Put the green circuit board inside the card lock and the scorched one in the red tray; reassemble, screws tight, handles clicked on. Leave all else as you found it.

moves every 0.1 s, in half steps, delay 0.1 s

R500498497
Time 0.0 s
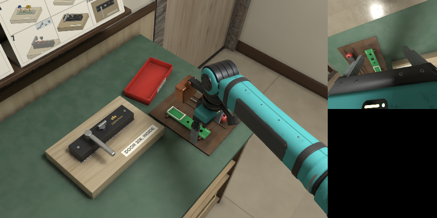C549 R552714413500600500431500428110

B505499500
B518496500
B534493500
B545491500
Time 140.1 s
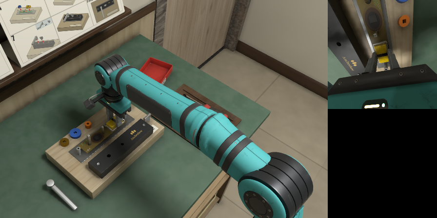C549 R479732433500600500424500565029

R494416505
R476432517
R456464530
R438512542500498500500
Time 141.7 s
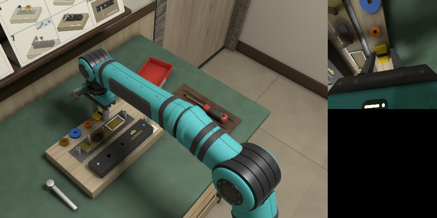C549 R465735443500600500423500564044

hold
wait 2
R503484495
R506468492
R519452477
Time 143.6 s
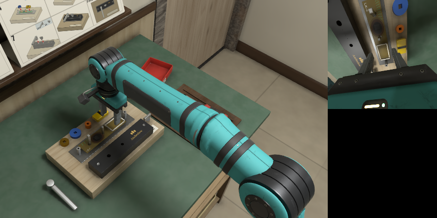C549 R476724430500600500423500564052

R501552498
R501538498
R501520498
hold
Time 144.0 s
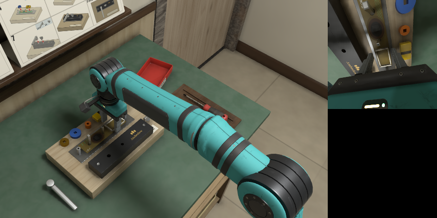C549 R476733430500600500423500564052

hold
hold
R501496498500500500492
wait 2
R501498498
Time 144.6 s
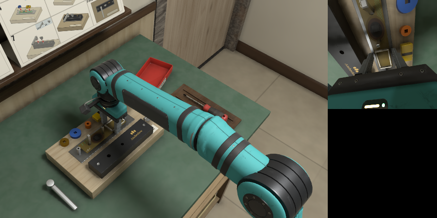C549 R476734430500600500423500564052

hold
hold
R501498498500500500492
hold
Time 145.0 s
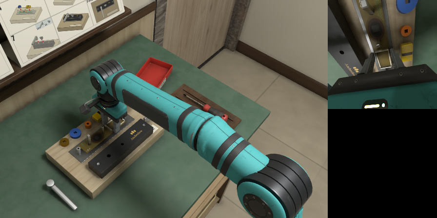C549 R476734430500600500423500564038

R501498498500500500492
hold
R501498498500498500492
hold
hold
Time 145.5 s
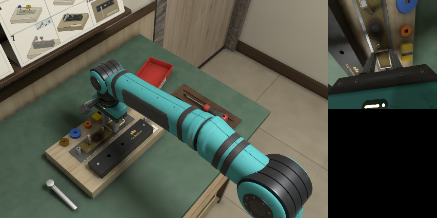C549 R476734430500600500423500564037

hold
R501478498
R501456498
R501418498
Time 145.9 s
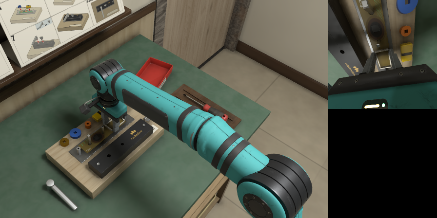C549 R476733430500600499423501564037

R501394498
R502378501
R505382506
R514410525500498500500
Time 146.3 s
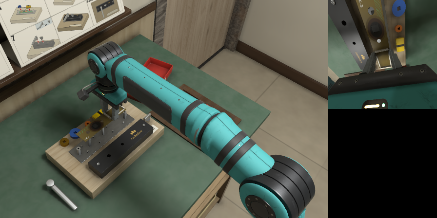C549 R476715430500600500423500564037

R523446546500496500500
R534490573500494500500
R542522596500492500500
R548540608500490500500
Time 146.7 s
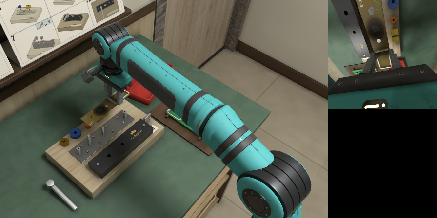C549 R480707439500600500421501562037

R552544613502490501500
R552546613502490501500
R552546613502488501500
R552546613500488500500
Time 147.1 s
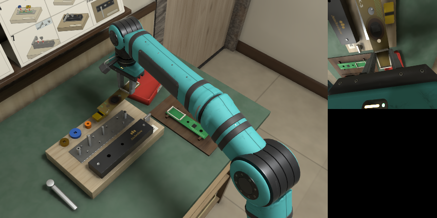C549 R488715458500600499418500557037

R552548613501490498500
R552546613503490500500
R552546613503490500500
R553546612502488501500
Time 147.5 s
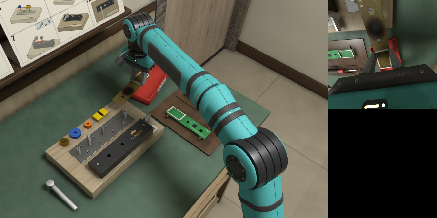C549 R497724478500600500414500551037

R551546611500490500500
R550546609500490500500
R548542605501490498500
R539534587
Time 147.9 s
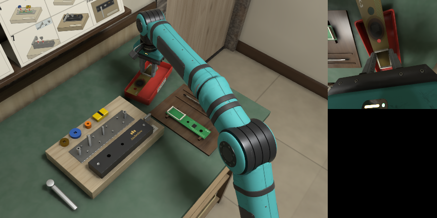C549 R506732497500600499411500545037

R529524563503494500500
R516512533
hold
R502498501
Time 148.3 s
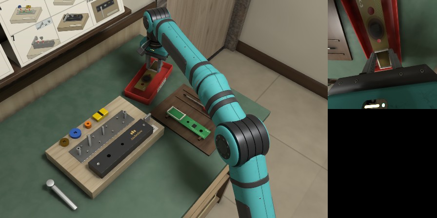C549 R511737508500600500409500542037

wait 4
R498496496
hold
hold
hold
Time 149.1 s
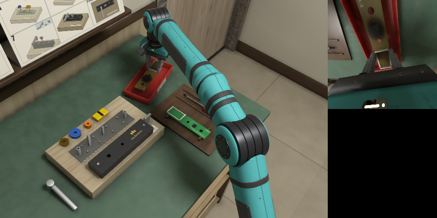C549 R511737508500600500409500542037

hold
R501482496
R501470496
R499470494
R500486493
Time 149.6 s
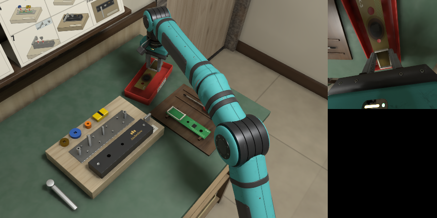C549 R511735508500600500409500542037

R499518492
R500546493
R499562494
R500564497
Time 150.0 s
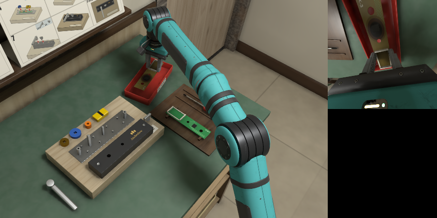C549 R511737507500600500409500542037

R500548497
R501532496
hold
hold
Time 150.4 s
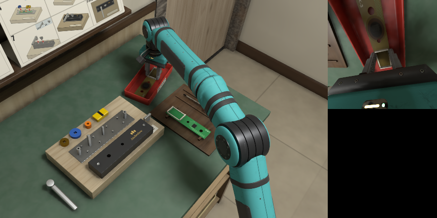C549 R511746507500600500409500542037

R501498498
hold
R501498498500500500500
R500498497
R500498497500500500515
hold
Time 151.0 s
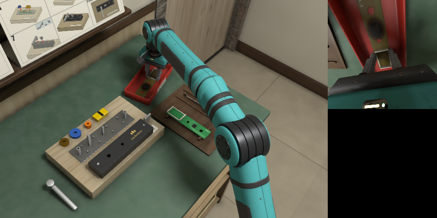C549 R511747507500600500409500542037

hold
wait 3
R500480497
R500460497
R500426497
